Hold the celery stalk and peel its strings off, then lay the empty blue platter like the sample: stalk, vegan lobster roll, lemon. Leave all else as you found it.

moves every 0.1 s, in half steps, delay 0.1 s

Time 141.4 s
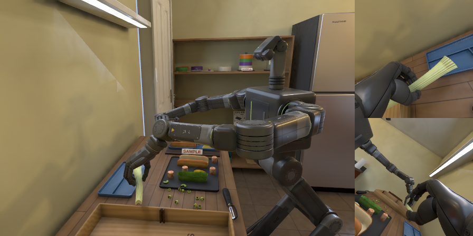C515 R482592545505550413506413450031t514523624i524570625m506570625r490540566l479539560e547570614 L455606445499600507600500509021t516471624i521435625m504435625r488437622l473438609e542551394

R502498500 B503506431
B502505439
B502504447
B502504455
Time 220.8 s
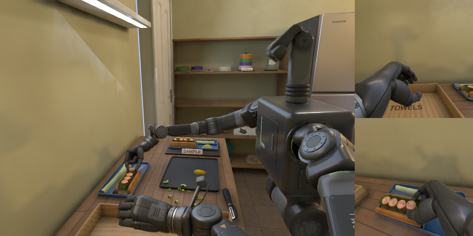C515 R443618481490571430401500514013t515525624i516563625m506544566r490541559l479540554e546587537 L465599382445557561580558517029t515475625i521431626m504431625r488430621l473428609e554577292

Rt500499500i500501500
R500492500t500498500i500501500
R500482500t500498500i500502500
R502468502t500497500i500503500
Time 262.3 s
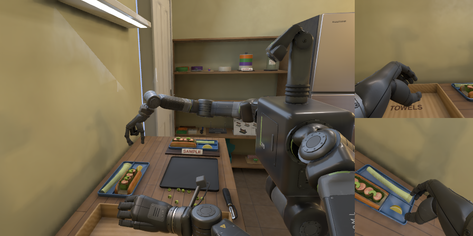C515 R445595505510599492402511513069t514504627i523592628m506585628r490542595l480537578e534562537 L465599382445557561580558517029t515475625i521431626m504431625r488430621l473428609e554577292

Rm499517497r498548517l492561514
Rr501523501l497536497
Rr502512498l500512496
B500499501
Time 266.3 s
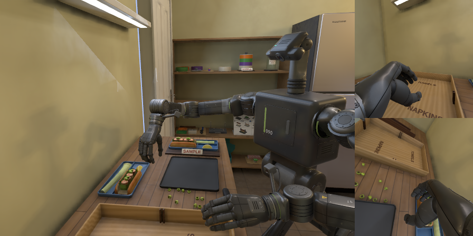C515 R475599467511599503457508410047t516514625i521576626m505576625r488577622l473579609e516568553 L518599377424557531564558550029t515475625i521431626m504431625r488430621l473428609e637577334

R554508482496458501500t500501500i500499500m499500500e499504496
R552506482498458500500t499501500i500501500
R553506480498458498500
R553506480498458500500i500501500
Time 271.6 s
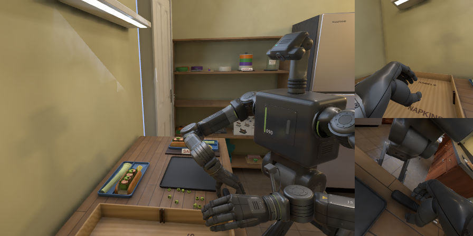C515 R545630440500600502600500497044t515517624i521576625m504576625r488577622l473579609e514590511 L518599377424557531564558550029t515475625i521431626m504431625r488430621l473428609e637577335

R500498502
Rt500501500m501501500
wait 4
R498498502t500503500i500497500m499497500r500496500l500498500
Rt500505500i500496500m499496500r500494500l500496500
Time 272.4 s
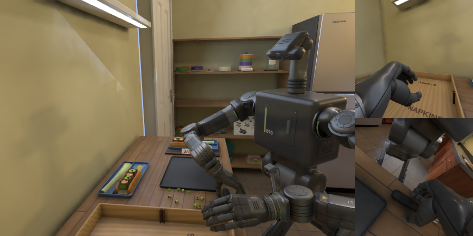C515 R545630440500600502600500497044t515517624i521576625m505577625r488577622l473579609e514590511 L518599377424557531564558550029t515475625i521431626m504431625r488430621l473428609e637577335

Ri500496500m500496500r500494500l500496500
Rt500504500i500496500m500496500r500494500l500496500
Rt500504500i500496500m500496500r500494500l500496500
Rt500504500i500496500m500496500r500494500l500496500
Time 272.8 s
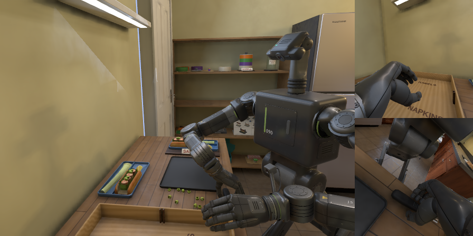C515 R544630440500600502600500497033t515523624i521570625m504571625r488569622l472574609e514590511 L518599377424557531564558550029t515475625i521431626m504431625r488430621l473428609e637577335

Rt500504500i500496500m500496500r500494500l500495500
Rt500504500i500496500m500496500r500494500l500495500
Rt500504500i500496500m500496500r500494499l500495500
Rt500499500i500498500m500496500r500499499l500495500
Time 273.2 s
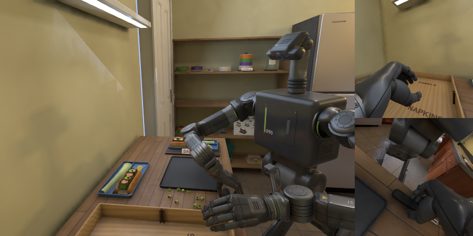C515 R544630440500600502600500497024t515526625i521566625m504566625r488562622l472568609e514590511 L518599377424557531564558550029t515475625i521431626m504431625r488430621l473428609e637577335

Ri500501500m500496500l500494500
Rm500496500l500494500
Rt500503500i500499500m500501500l500498500
Rt501515496i500493498m500498499r500499500
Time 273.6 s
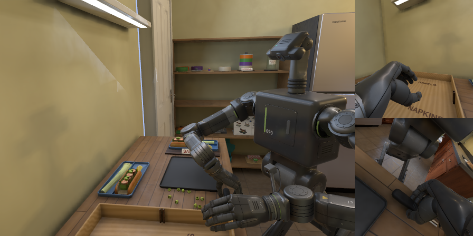C515 R544630440500600502600500497024t515525625i521566625m504562625r488561621l472561609e514590511 L518599377424557531564558550029t515475625i521431626m504431625r488430621l473428609e637577335

Rt502526491i499487496m500495497r500498499
Rt503531488i499484494m501491496r500497499
R500496502t502529489i499483494r500496499
R500484502i500482494m501490496l500499500
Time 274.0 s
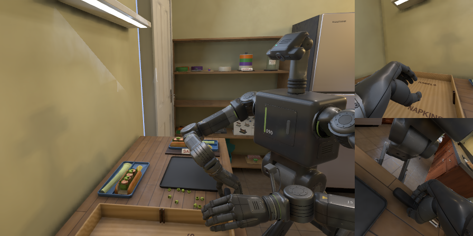C515 R544630440500600502600500497019t516530624i520565625m504563625r488561621l472561609e514590511 L518599377424557531564558550029t515475625i521431626m504431625r488430621l473428609e637577335

R499468504498502500500
R492444512498506500500
R478432524500512500500
R452438548500522500500
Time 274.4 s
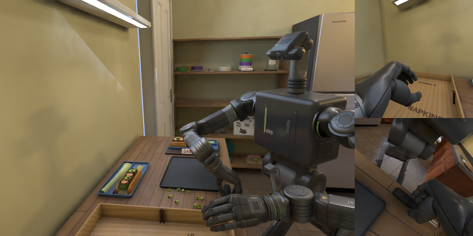C515 R544625440500600501600500495019t516529624i521565625m505563625r487560621l472560609e513587512 L518599377424557531564558550029t515475625i521431626m504431625r488430621l473428609e637577335

R430454570500532500500
R418470583500538498500
R416478585502538498500
R416484585502540500500e515472603
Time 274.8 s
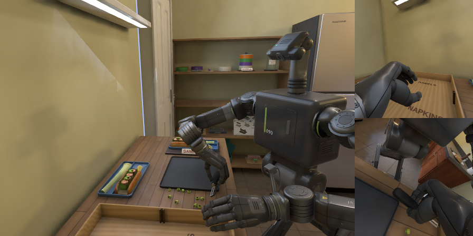C515 R530615454501600501596500473019t516529624i521564625m505563625r487560621l472560609e512581534 L518599377424557531564558550029t515475625i521431626m504431625r488430621l473428609e637577335

R416490583500540500500e521472600
R414494583500540500500e526474593
R414498585500540500500
R412498586500540500500
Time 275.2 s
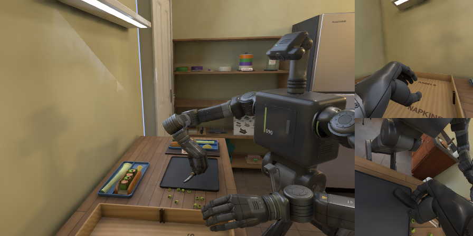C515 R513613471502600501585499448019t516529624i521564625m505563625r487560621l472560609e518576552 L518599377424557531564558550029t515475625i521431626m504431625r488430621l473428609e637577335

R414500585502540500500
R416498583502540500500
R414498583500540502500
R414498583500540502500
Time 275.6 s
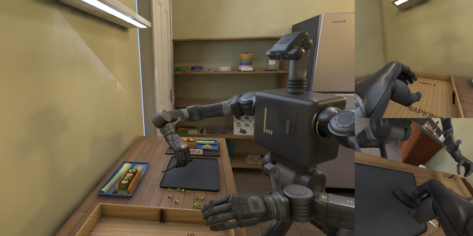C515 R496613488502600501567499426019t516529624i521564625m505563625r487560621l472560609e523573563 L518598377424557531564558550029t515475625i521431626m504431625r488430621l473428609e637577335

R416500583500540502500e518480531
R416500583502540500500e512480522
R416502583500540500500
R416506583500540500500t501528489r501496499
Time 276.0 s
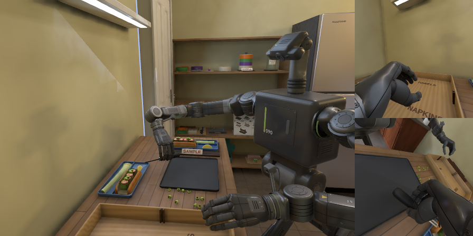C515 R479613504503600500545499410019t516529624i521564625m505563625r487560621l472560609e526570568 L518598377424557531564558550029t515475625i521431626m504431625r488430621l473428609e637577335

R416510583500540502500
R414512583502538502500
R416514581502538502500
R422518574502536500500
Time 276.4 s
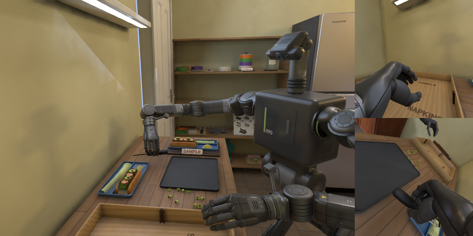C515 R462616521503600499519499402019t516529624i521564625m505563625r488560621l472560609e525570566 L518598377424557531564558550029t515475625i521431626m504431625r488430621l473428609e637577335

R433518564500532500500
R452514546500524502500
R471506528502514502500
R486500511502506502500
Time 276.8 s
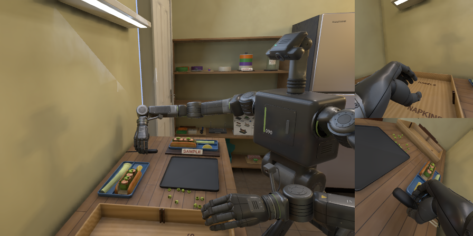C515 R450620533503600499499499400019t516529624i521564625m505563625r488560621l472560609e521570561 L518599377424557531564558550029t515475625i521431626m504431625r488430621l473428609e637577335

hold
hold
hold
hold
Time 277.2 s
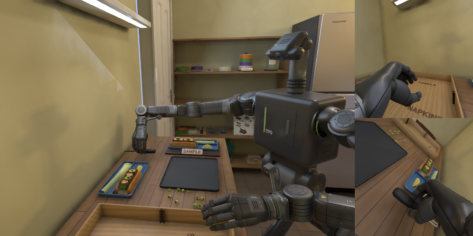C515 R449620534503600499497499400019t516529624i521564625m505563625r488560621l472560609e521570561 L518598377424557531564558550029t515475625i521431626m504431625r488430621l473428609e637577335

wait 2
R504498497
hold
Rt500528489r500495498
R502496498
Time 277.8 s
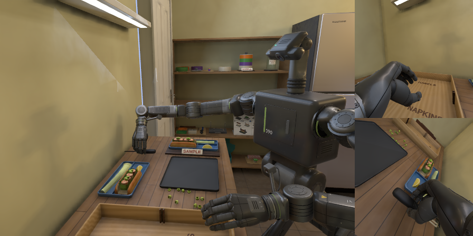C515 R449620534503600499497499400019t516529624i521564625m505563625r488560621l472560609e521570561 L518598377424557531564558550029t515475625i521431626m504431625r488430621l473428609e637577335

hold
hold
R502500502500498502500
R503504504501496504500
R503514507501496506500
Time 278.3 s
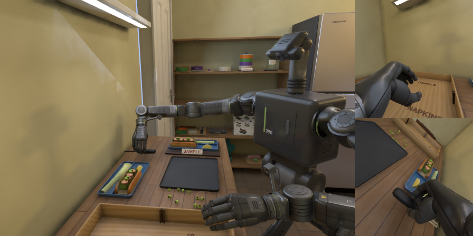C515 R449620534502600500498500400019t516529624i521564625m505562625r488560621l472560609e521570561 L518598377424557531564558550029t515475625i521431626m504431625r488430621l473428609e637577335

R505524507501496506500
R505532505
R502534502
R502530500e497506494
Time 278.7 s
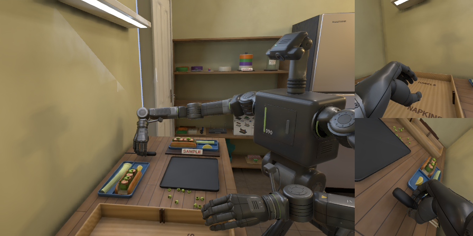C515 R450625535499600500500500400019t516529624i521564625m505562625r488560621l472560609e522572562 L518598377424557531564558550029t515475625i521431626m504431625r488430621l473428609e637577335

R502524498
R502514498
R502506500
hold
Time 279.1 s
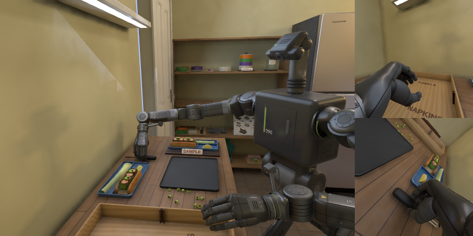C515 R450630535499600500500500400019t516529624i521564625m505562625r488560621l472560609e522573561 L518598377424557531564558550029t515475625i521431626m504431625r488430621l473428609e637577335

hold
R502496498t500527490i499485495m500492497
Rt500513496i500492498m500496498r500498499
R502494498t500499500i501500500m501500500r500501500
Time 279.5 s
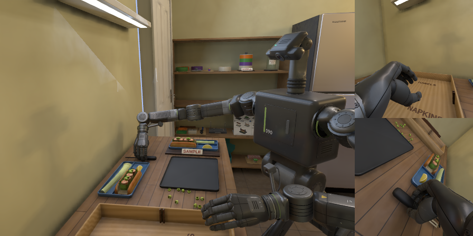C515 R450630535499600500500500400020t516529624i521565625m504563625r488560621l472560609e522573561 L518598377424557531564558550029t515475625i521431626m504431625r488430621l473428609e637577335

R502492500i500501500m500501500l500501500
R502490500t500499500i500502500m500502500r500502500l500502500
R502482500t500499500i500502500m500502500r500502500l500503500
R502470500t500498500i500503500m500503500r500503500l500504500
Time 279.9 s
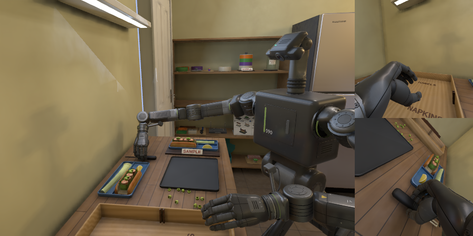C515 R450629535499600500500500400025t516526624i521567625m505565625r488562621l472562609e522573561 L518598377424557531564558550029t515475625i521431626m504431625r488430621l473428609e637577335

R507448503t500492500i500509500m500509500r500510500l500513500
R513430506t499493500i500507500m500509500r500511500l500514500
R529420513r500510500
R549420521m499503500
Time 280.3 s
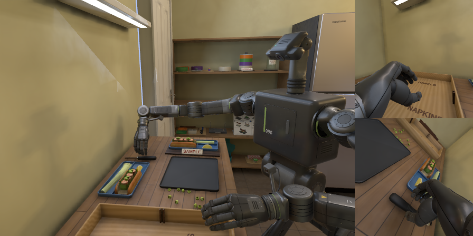C515 R452617536499600500500500400040t515519624i522575625m505574625r487574621l472577610e525568566 L518599377424557531564558550029t515475625i521431626m504431625r488430621l473428609e637577335

R571426531498500500500l501501500
R584432535
R586438535
R577446530
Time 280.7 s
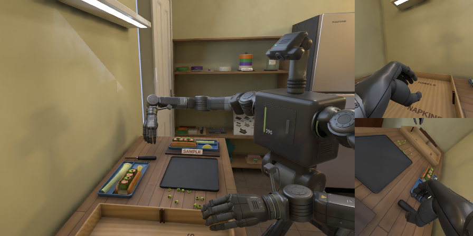C515 R465605542498600500500500400041t515518624i522575625m504575625r487576621l473578610e535563578 L518598377424557531564558550029t515475625i521431626m504431625r488430621l473428609e637577335

R555462522
R535474514
R515488505
hold
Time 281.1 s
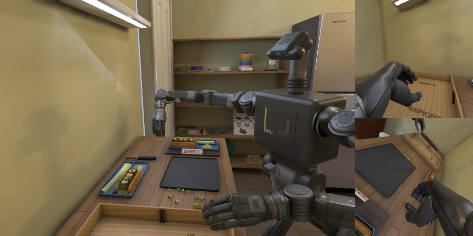C515 R475598546498600500500500400041t515518624i522575625m504575625r487576621l473578610e546556587 L518598377424557531564558550029t515475625i521431626m504431625r488430621l473428609e637577335

hold
hold
hold
hold
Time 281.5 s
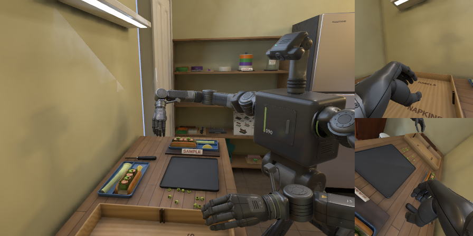C515 R475598546499600499500499400041t515518624i522575625m504575625r487576621l473578610e546556587 L518598377424557531564558550029t515475625i521431626m504431625r488430621l473428609e637577335

hold
hold
hold
hold
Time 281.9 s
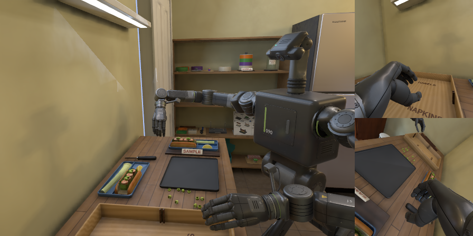C515 R475598546499600499500499400041t515518624i522575625m504575625r487576621l473578610e546556586 L518598377424557531564558550029t515475625i521431626m504431625r488430621l473428609e637577335

hold
hold
hold
hold
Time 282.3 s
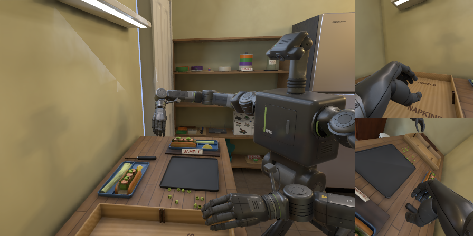C515 R475598546499600499500499400041t515518624i522575625m504575625r487576621l473578610e546556586 L518598377424557531564558550029t515475625i521431626m504431625r488430621l473428609e637577335

done
